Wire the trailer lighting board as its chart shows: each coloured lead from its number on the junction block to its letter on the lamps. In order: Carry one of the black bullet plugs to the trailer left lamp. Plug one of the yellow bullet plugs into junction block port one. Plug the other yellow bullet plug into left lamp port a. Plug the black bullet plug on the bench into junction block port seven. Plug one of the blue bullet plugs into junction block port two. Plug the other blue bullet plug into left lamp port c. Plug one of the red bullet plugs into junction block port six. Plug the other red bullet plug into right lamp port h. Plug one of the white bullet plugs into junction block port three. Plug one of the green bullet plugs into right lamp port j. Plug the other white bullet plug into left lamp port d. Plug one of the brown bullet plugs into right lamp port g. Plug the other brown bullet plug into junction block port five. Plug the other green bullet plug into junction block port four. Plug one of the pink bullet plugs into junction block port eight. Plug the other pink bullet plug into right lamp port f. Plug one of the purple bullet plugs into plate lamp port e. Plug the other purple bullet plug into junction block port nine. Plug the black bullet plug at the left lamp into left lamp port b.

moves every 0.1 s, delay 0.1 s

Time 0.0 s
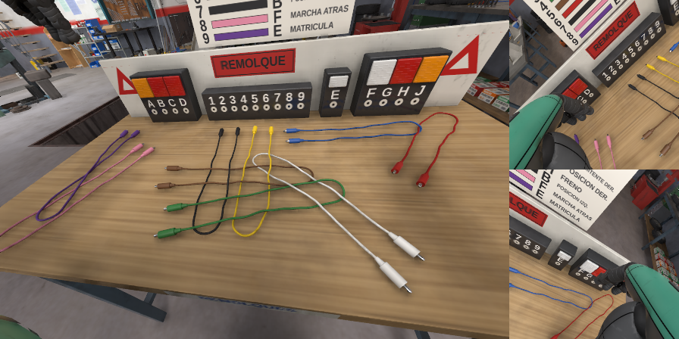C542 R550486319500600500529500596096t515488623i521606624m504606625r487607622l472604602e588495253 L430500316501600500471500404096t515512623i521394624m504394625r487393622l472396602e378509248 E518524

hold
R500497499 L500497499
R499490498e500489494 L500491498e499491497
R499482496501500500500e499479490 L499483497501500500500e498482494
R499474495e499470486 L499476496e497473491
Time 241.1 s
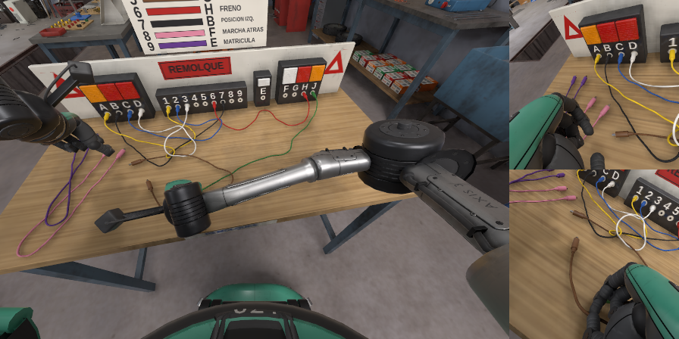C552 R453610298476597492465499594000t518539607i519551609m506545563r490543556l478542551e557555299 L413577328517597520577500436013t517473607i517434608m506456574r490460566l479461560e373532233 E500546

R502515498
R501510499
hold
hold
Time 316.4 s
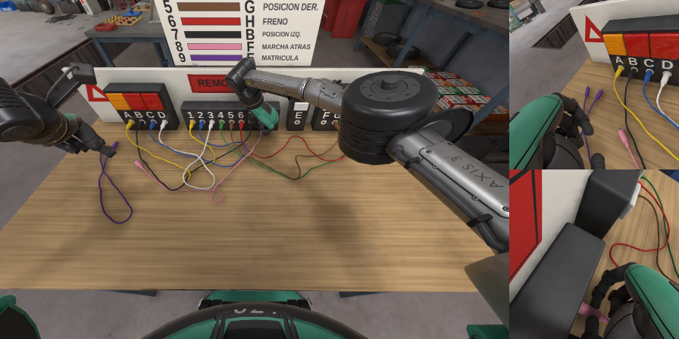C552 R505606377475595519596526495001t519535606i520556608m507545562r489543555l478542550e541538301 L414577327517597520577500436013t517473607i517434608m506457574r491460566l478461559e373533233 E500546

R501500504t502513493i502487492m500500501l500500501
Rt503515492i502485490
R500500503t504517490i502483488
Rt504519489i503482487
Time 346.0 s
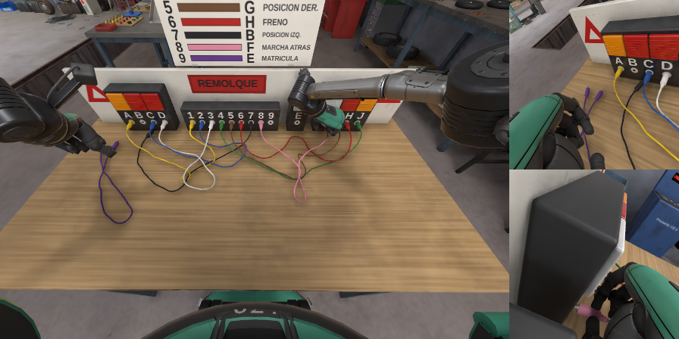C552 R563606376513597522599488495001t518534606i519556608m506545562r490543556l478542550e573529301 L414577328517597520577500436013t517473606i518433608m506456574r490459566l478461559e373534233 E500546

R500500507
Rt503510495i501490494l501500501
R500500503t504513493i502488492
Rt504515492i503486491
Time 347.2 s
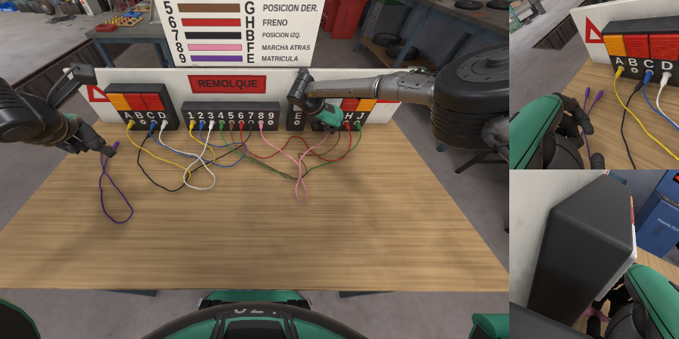C552 R563606379513597522599488495000t517535605i519556608m506545562r490543556l478542551e570531302 L414577328517597520577500436013t517473606i518433608m506456574r490459566l478461559e373534234 E500546

R503500507
R502500507
R500500507
R499500508
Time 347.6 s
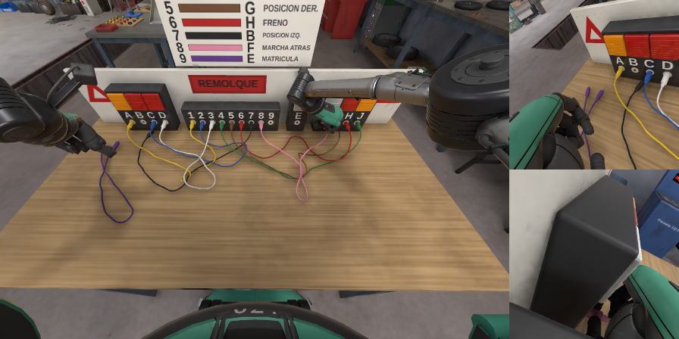C552 R563606380513597522599488495000t516535605i519556608m506545562r490543556l478542551e570531302 L414577328517596520577500436013t517473606i518433608m506456574r490459566l478461559e373534234 E500546

R499500508
R500500508
R501500508
hold
R502500508
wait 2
R501500504
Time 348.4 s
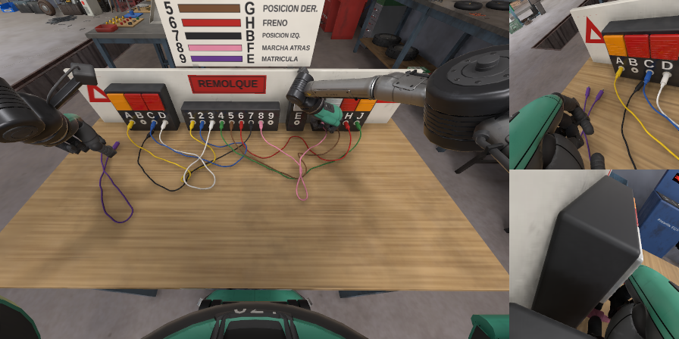C552 R563606380513597522599488494000t516536605i519556608m506545562r490543556l478542551e569532303 L414577328517596520577500436013t517473606i518433608m506456574r490459566l478461559e373534234 E500546

R501500500t504515492i503485490
R501500499t501505497i501494497
Rt499500500i500501500
Rt499499500
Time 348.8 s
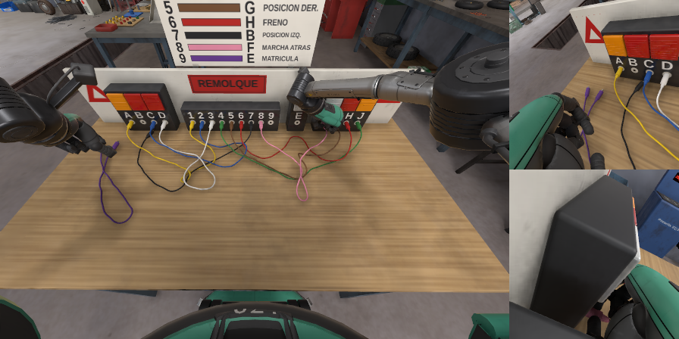C552 R563606379513597522599488495001t516535605i519556608m506545562r490543556l478542551e571531301 L414577328517597520577500436013t517473606i518433608m506456574r490459566l478461559e373534234 E500546

Rt500498500i500501500
Rt500497501i500501500
Rt500495500i500503499
Ri500504500
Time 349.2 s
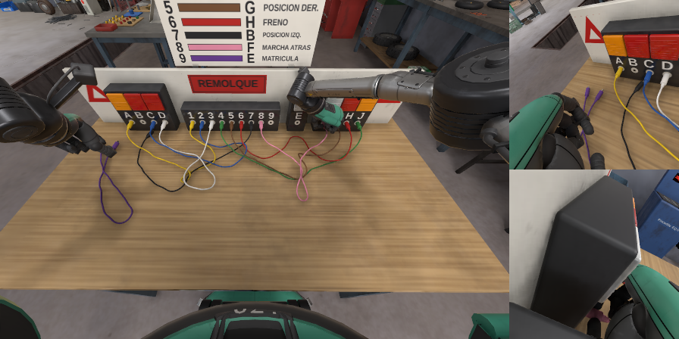C552 R563606379513597522599488495004t516533606i519559608m506545562r490543556l478542551e571531301 L414577328517597520577500436013t517473606i518433608m506456574r490459566l478461559e373534234 E500546

Rt500497499i500503500
Rt500501499
Rt500502500
R501498499i499502501
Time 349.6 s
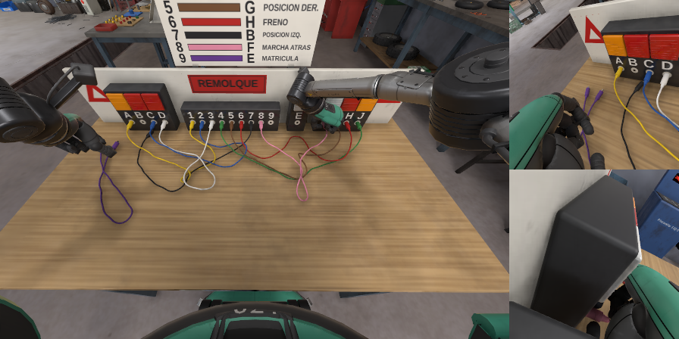C552 R563606379513597522599488495008t515530605i519560607m506545562r490543556l478542551e571531301 L414577328517597520577500436013t517473606i518433608m506456574r490459566l478461559e373534233 E500546

R500496498
R499490496t500501500i499502501
R497485493i499502500m500499502r500499501l500499501
R492482486500496500500t501500500m500499505r500500503l500500503
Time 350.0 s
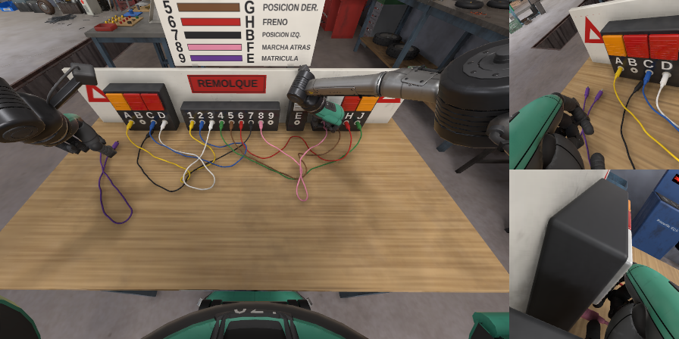C552 R563603377513597522599488495007t516531606i518563608m506545563r490543556l478542551e572528301 L414577328517597520577500436013t517473606i518433608m506456574r490459566l478461559e373534233 E500546

R484483479500491500500t502497501i500503500m500499506r500499504l500499503
R469485470500482501500t502496501i500503500m500500506r500497505l501498506
R455487465500474502500m500500506r500498506
R446491462500469502500t500498500m500499505l500500503
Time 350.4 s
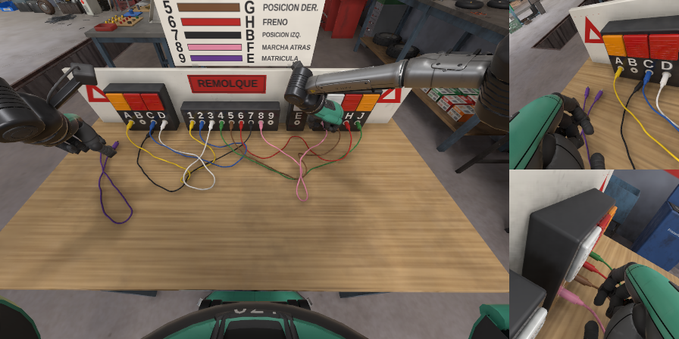C552 R554597369508597524599489512011t517528606i518566608m506544569r490541561l479540556e578522299 L414577328517597520577500436013t517473606i518433608m506456574r490459566l478461559e373534233 E500546

R443494463500467502500r500501503l500500502
R442497465499467502500m500500502r500500502
R441498466499467502500m500500501
R441500467499467502500l500499501e492491501
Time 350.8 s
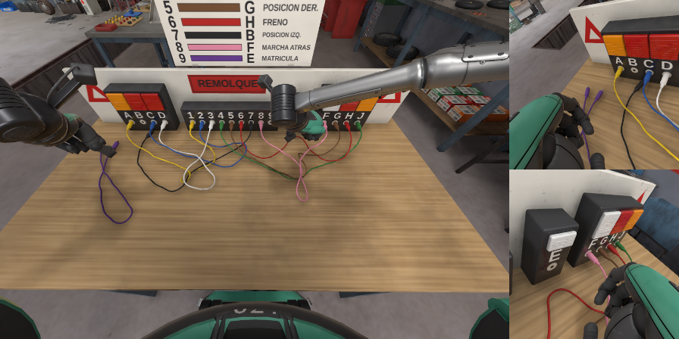C552 R531595354495597525584491553013t517527606i518566608m506544574r490541565l479540559e582515296 L414577328517597520577500436013t517473606i518433608m506456574r490459566l478461559e373534234 E500546

R441500467499467502500e489491501
R441500468499467501500
R440502468498467501500
R440501470498468502500
